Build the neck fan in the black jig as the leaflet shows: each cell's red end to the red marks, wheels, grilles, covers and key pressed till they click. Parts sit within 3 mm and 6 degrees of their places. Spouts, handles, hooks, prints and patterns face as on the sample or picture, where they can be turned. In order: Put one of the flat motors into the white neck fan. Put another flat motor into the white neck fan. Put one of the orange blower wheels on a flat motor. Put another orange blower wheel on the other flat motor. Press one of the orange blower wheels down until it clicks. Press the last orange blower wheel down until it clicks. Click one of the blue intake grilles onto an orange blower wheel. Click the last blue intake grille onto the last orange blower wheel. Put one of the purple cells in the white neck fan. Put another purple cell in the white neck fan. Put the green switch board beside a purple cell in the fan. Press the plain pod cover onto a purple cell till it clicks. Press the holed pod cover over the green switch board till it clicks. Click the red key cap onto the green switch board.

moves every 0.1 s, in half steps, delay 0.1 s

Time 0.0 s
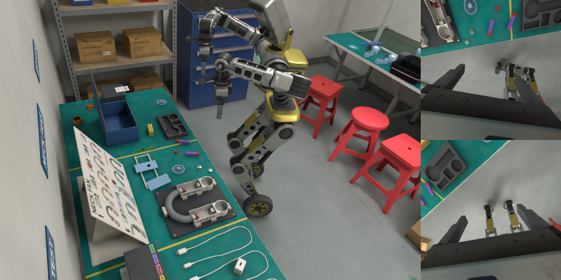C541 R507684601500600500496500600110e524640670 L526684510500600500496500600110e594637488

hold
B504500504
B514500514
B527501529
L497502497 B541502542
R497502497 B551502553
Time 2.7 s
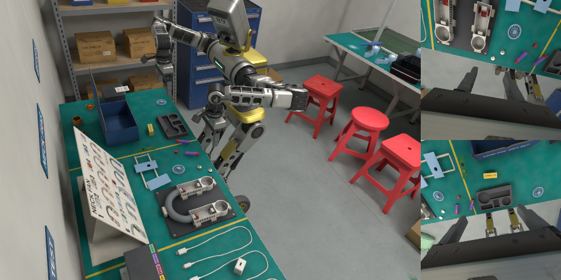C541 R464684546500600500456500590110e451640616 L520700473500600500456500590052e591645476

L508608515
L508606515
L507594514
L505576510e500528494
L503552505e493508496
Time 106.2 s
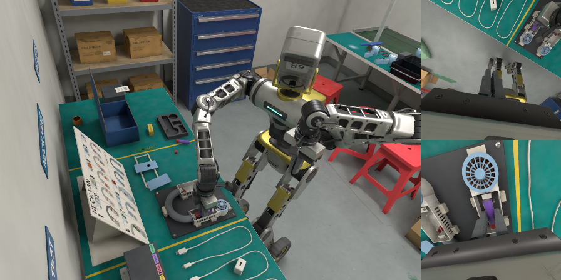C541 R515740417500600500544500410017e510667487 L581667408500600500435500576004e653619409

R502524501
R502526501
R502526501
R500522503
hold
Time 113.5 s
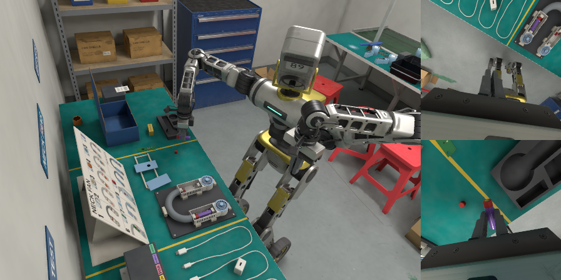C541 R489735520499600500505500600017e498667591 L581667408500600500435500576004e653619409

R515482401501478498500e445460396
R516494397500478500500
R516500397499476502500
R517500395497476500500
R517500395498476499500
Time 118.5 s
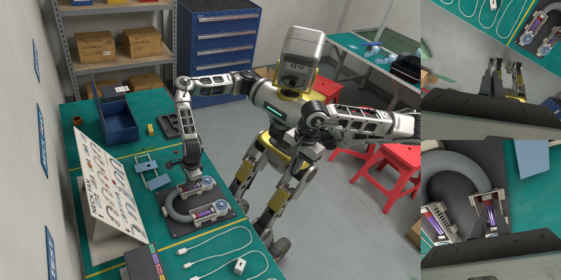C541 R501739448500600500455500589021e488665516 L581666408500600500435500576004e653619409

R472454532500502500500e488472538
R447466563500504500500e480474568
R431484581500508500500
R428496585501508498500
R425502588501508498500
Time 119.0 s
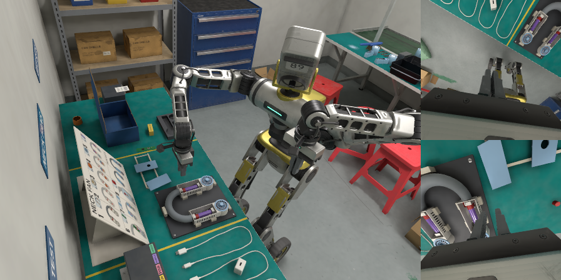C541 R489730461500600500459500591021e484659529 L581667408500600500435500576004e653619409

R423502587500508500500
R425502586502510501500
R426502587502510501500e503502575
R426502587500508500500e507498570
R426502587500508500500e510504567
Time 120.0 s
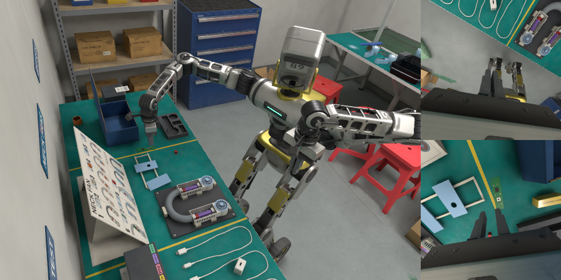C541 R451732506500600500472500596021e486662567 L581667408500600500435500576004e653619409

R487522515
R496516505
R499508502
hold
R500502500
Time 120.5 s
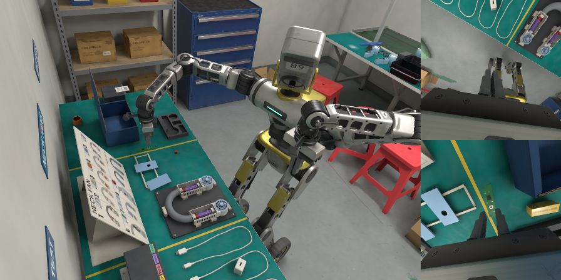C541 R448736509500600500472500596021e486664568 L581667408500600500435500576004e653619409

hold
R500500500
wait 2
R500526500
R502550501
R502548501
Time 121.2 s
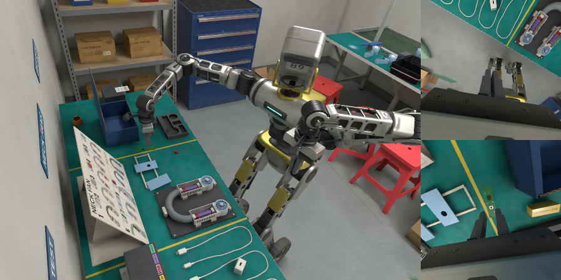C541 R448738509500600500472500596021e486664568 L581667408500600500435500576004e653619409

R500528500500502500500
R500514500
R500508500
R500504500
R500504500
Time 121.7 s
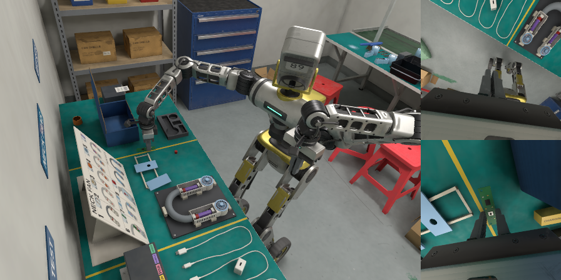C541 R448746510500600500472500596021e485667567 L581667408500600500435500576004e653619409

hold
R500500500
R500498500500500500479
hold
R500500500
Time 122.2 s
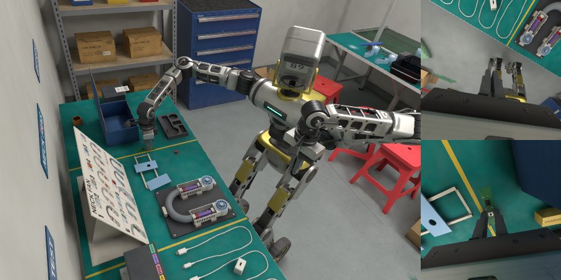C541 R448746510500600500472500596009e485667567 L581667408500600500435500576004e653619409

hold
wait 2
R500484500
R503466497
R512444486500498500500
R525432471500496500500
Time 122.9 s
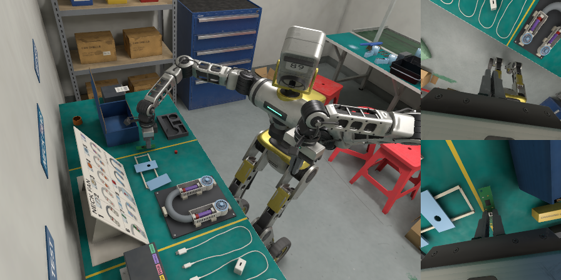C541 R449741509500600500472500596009e485666567 L581667408500600500435500576004e653619409

R545440449500494500500
R562462432501494498500e492476466
R572484422501494498500
R574494419498494499500
R574500419498492499500
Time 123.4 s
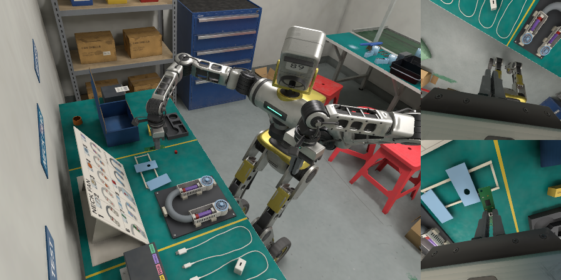C541 R463730493500600501467499594009e484661562 L581667408500600500435500576004e653619409

R573500420500492500500
R574500419500492500500e494492428
R574500419498494499500e498492426
R576500420498494499500e502492425
R573502420500494500500e508496419
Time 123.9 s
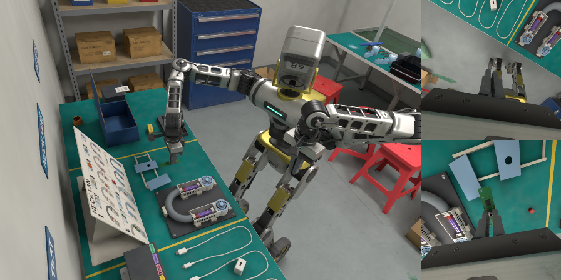C541 R483730472500600500461500592009e482659544 L581667408500600500435500576004e653619409

R573500420500494500500e512500417
R570502423500494500500e516500421
R561506434e519500426
R548514449
R528520468
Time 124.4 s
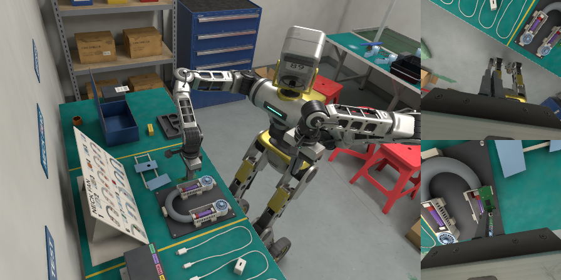C541 R501731452500600501457499590009e486659522 L581667408500600500435500576004e653619409

R512520486
R503514497
R501508498
hold
hold
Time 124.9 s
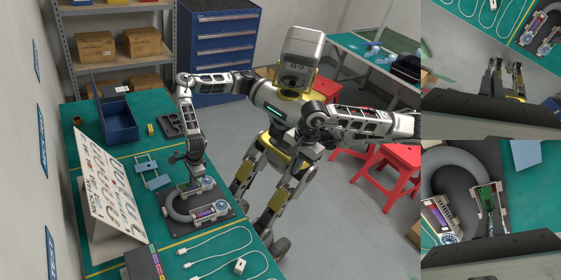C541 R504735449500600500457500590009e488661517 L581667408500600500435500576004e653619409

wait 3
R499506502
R499510502497500500500
R499512502
R500510500
R500508500
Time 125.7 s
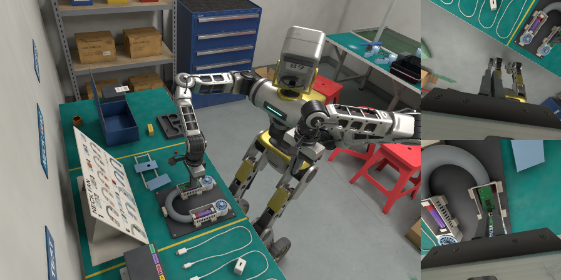C541 R503737449500600499457501590009e487662517 L581667408500600500435500576004e653619409

R500506500
R500504500
R500504500
hold
R500502500
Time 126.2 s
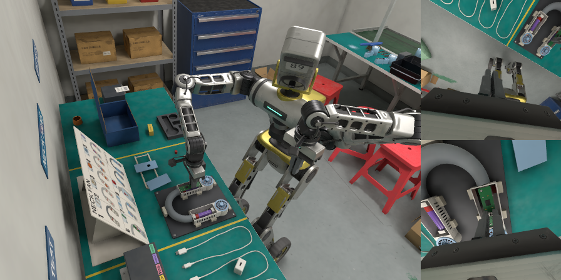C541 R503738449500600499457501590009e487663517 L581667408500600500435500576004e653619409

hold
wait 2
R500500500500500500510
R500500500500500500506
hold
hold
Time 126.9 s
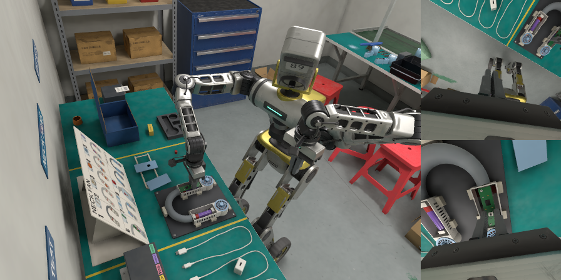C541 R503739449500600499457501590015e487663517 L581667408500600500435500576004e653619409

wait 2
R500488500
R500470500
R483460504
R450464512500496500500
R422476516501492498524
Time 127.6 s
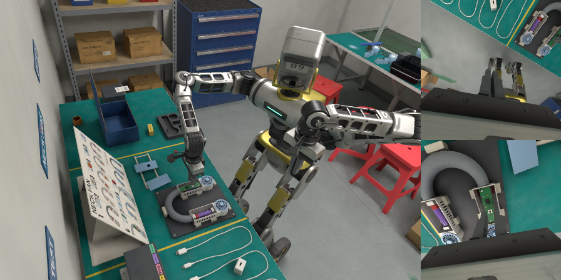C541 R501732450500600499457501590015e487660518 L581667408500600500435500576004e653619409

R406490519501490498500
R402502520500488500530
R402506520502490501500
R412510518502492501500
R429516514499494502500
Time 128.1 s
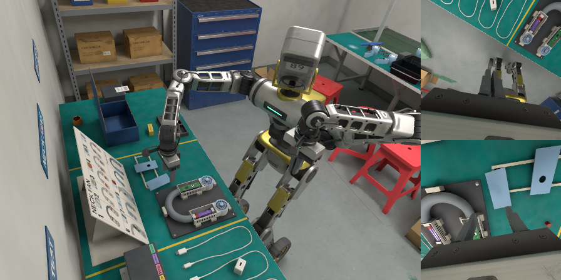C541 R476731455501600500449500586062e485662525 L581667408500600500435500576004e653619409

R453520512499496502500
R476520506
R492516501
R498510499
R500506500
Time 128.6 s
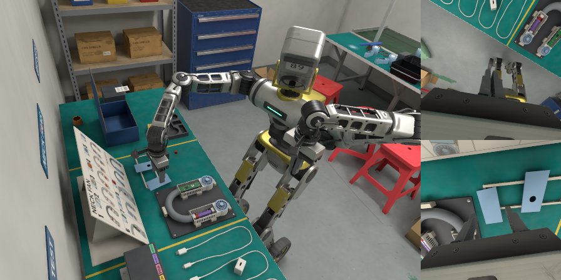C541 R467736457500600499447501585062e484665526 L581667408500600500435500576004e653619409

hold
hold
hold
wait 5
R501508498514500496492
R501516498525500493500
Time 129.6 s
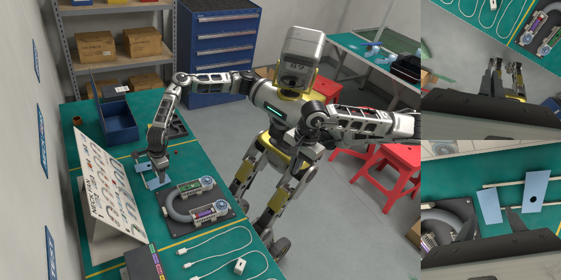C541 R467736457500600500447500585058e484666526 L581667408500600500435500576004e653619409

R503524497519498493500
R500528500
R499526502
R500520500
R501514498
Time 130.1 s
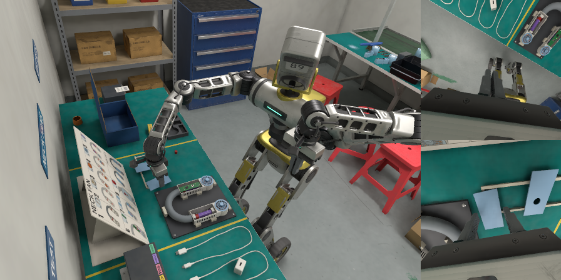C541 R467742457504599512446492584054e487670517 L581667408500600500435500576004e653619409

R500510500
R498506499
hold
hold
R500500500500500500491
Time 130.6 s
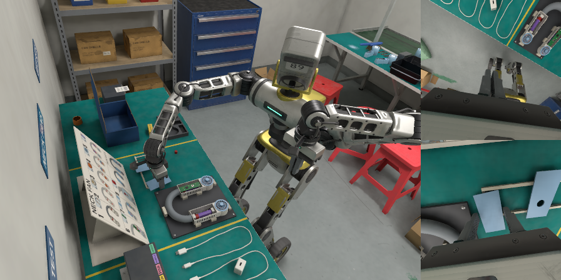C541 R467744457504599512446492584054e488671516 L581667408500600500435500576004e653619409

hold
hold
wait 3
R500484500
R503466500
R516444488500502500500e501464496
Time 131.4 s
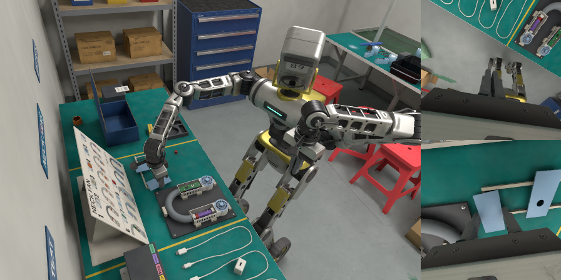C541 R468743457504599512446492584048e487670516 L581667408500600500435500576004e653619409

R535436472502504501500
R559448451502506501500
R578472438500506500500
R586488429496506502500
R588496428492508503500
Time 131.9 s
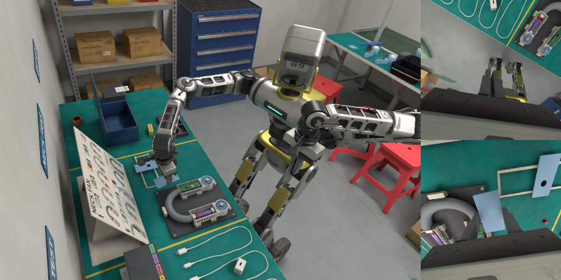C541 R479731447504599512449492586048e490663510 L581667408500600500435500576004e653619409

R586500426489508504500
R586502426489508504500
R585502428489506504500
R582502431490506502500
R573506439493504502500
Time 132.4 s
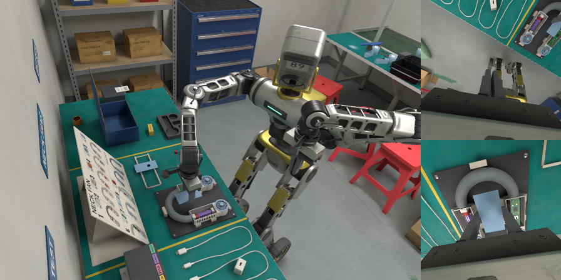C541 R502730428501600503455497589048e499663497 L581667408500600500435500576004e653619409

R559512451
R536518471
R516520488498500499500
R503516497
R501508498
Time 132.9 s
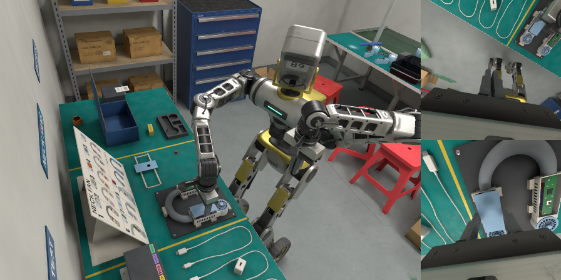C541 R515734417500600500457500590048e508667488 L581667408500600500435500576004e653619409

R500502500
hold
hold
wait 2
R500504500
R499508502
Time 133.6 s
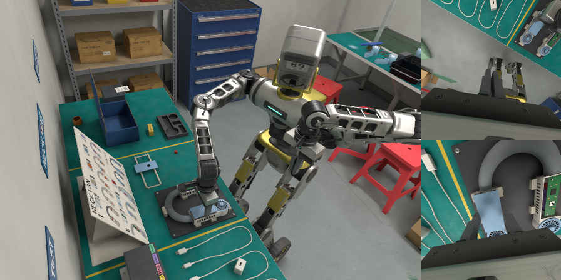C541 R515735417500600500457500590048e508667488 L581667408500600500435500576004e653619409

R499510502
R499508502
R500506500
R500506500
hold
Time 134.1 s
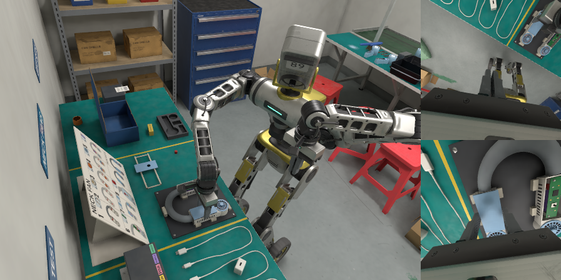C541 R515737417501600500457500590048e508668488 L581667408500600500435500576004e653619409

R500502500
R500502500
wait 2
R500502500502500501510
R500502500502500501506
hold
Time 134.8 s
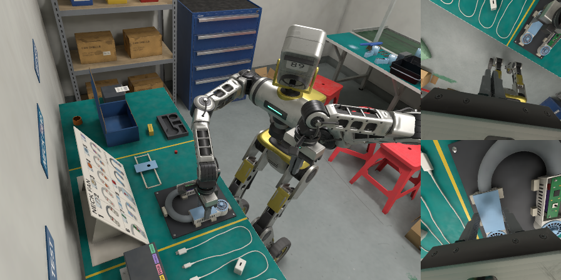C541 R515737417500600500457500590059e508669487 L581667408500600500435500576004e653619409

hold
hold
R500498500
R500494500
R500490500
R500490500
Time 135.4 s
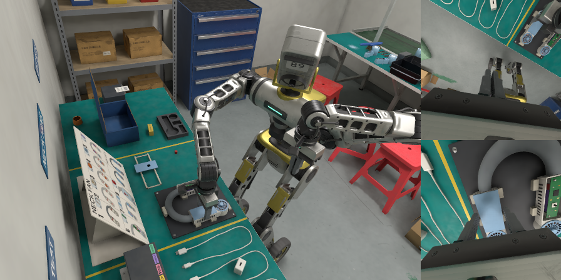C541 R515737417500600501457499590054e509668487 L581667408500600500435500576004e653619409

hold
hold
R500500500500500500472
hold
hold
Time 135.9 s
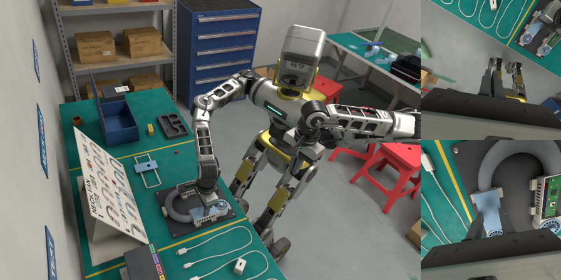C541 R515736417500600501457499590026e508668487 L581667408500600500435500576004e653619409

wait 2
R500506500
R500512500
R500516500
R500520500
R500524500500500500500
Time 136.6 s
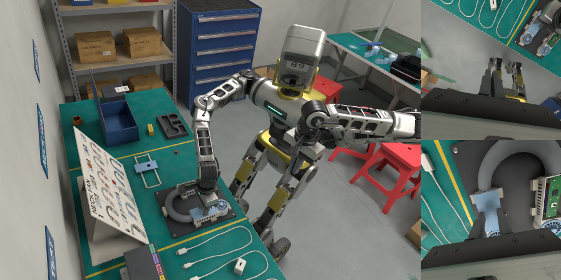C541 R515737417500600500457500590026e509668487 L581666408500600500435500576004e653619409

R500528500
R500528500
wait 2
R500514500
R500500500
R500490500
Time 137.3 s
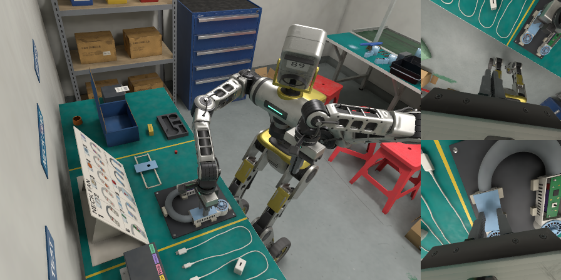C541 R515737417500600500457500590026e509668487 L581667408500600500435500576004e653619409

R496482505e496482505
R479474521
R455470543500500500518
R433478561
R422492573500500500531
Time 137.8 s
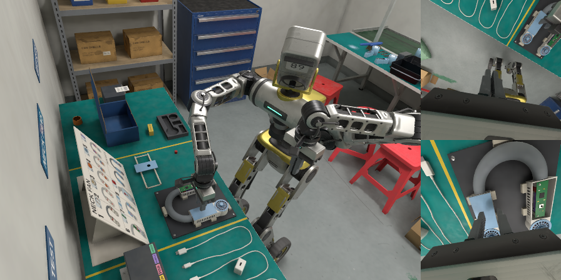C541 R510732422500600500457500590031e504664492 L581666408500600500435500576004e653619409

R418500577500502500500
R418500577
R418500575
R418500575
R418502577e472494571
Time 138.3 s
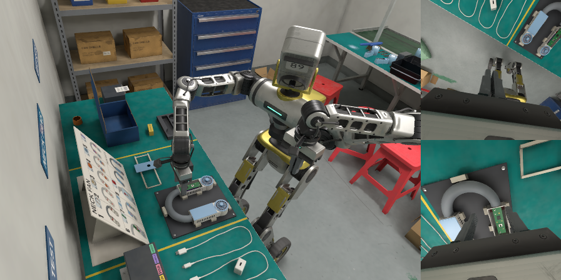C541 R489731442500600500458500591062e489662512 L581666408500600500435500576004e653619409

R418500577500502500500e476496570
R418500577e482496566
R418500577e486500562
R420500576
R422500573502502501500
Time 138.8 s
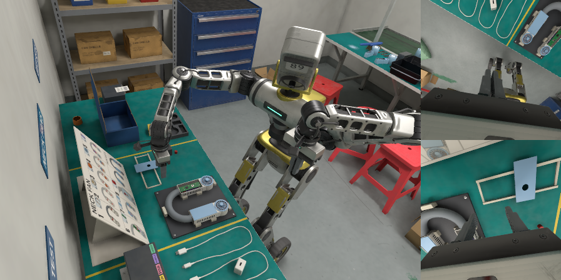C541 R467731462500600500459500591062e483661531 L581667408500600500435500576004e653619409

R432510565
R444516552
R465520531500500500500
R485520514
R497516503
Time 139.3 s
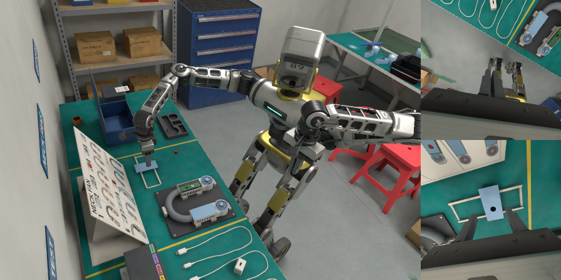C541 R451734477500600500459500591062e482664541 L581667408500600500435500576004e653619409

hold
R500504500
hold
R500500500
hold
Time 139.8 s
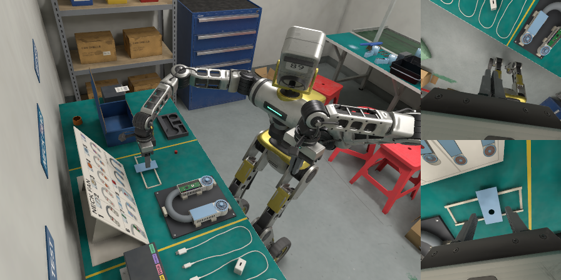C541 R451736478500600500459500591062e482665541 L581667408500600500435500576004e653619409

hold
R500520497
R500536497
R500536500
R499524502
R500514500
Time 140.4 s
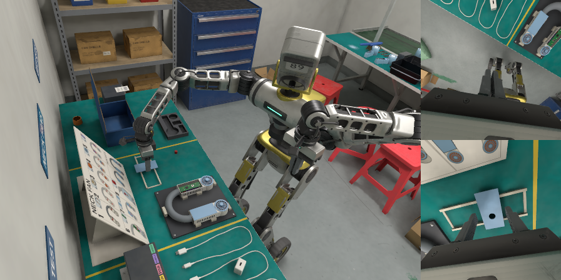C541 R451742478500600500459500591062e482667540 L581667408500600500435500576004e653619409

R500510500
R500506500
R500504500
hold
R500500500500500500483
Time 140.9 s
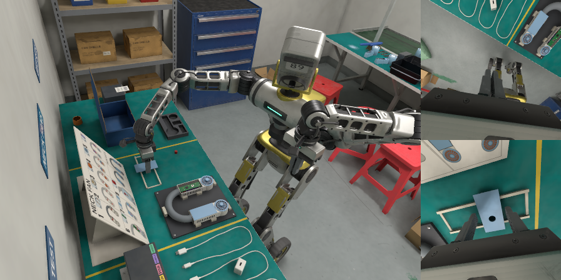C541 R451744478500600500459500591062e482668540 L581667408500600500435500576004e653619409

R500500500
hold
hold
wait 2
R500484500
R501466498
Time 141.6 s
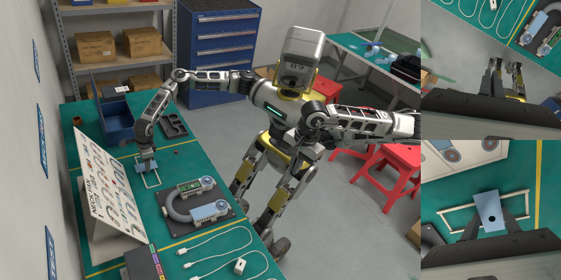C541 R451744478500600500459500591048e482669539 L581667408500600500435500576004e653619409

R516446490
R535438478
R561450463e502468489
R582472452501498498500e504474477
R590490446
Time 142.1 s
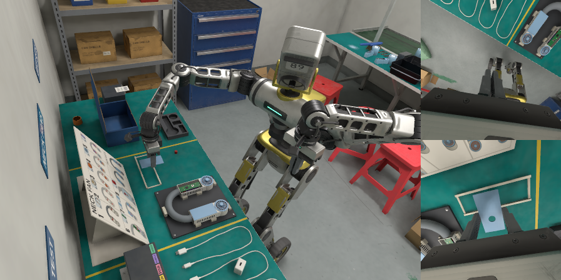C541 R460731472499600500459500591048e482662540 L581666408500600500435500576004e653619409

R591498445498498499500
R591500445498498499500
R593500446
R591500445
R586502448500498500500
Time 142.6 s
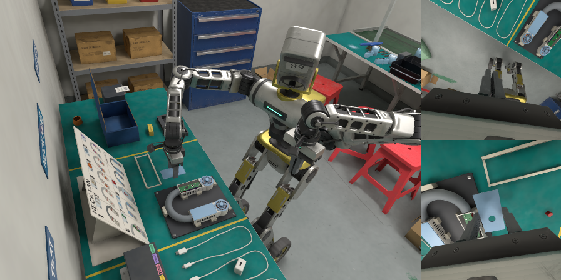C541 R485730457500600500458500591048e484660529 L581667408500600500435500576004e653619409

R575508454e517496448
R560514465e516498455
R535518478
R515520492
R503514497
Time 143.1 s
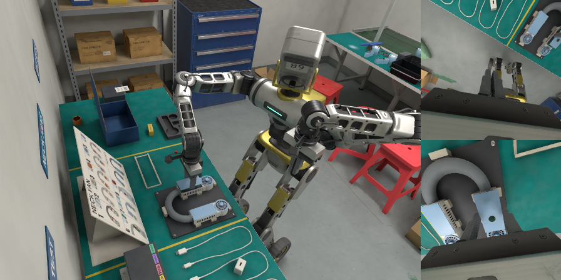C541 R500733448500600500457500590048e488660517 L581667408500600500435500576004e653619409

hold
R500502500
hold
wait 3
R502506501
R502512501
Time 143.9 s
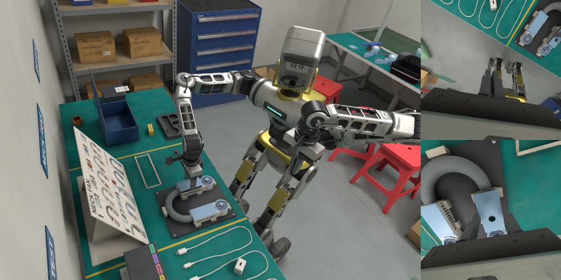C541 R501735448500600500457500590048e488661516 L581667408500600500435500576004e653619409

R502512501
R500508500
R500504500
R500504500
hold
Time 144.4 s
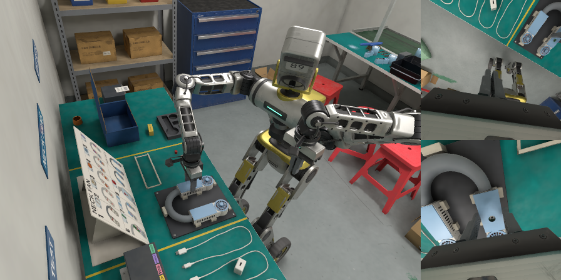C541 R501737448500600500457500590048e488662516 L581667408500600500435500576004e653619409

R500502500
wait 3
R500502500501500498510
R500502500501500498506
hold
hold
